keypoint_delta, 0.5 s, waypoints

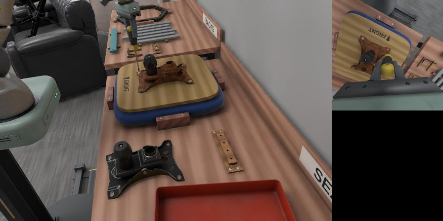R -180 361 1066, 0 100 0, -61 0 79, 31. Base. Camera 624, -7 58 81, 99 11 0

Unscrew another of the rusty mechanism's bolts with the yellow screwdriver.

R500500497448501505552501496 B500500500
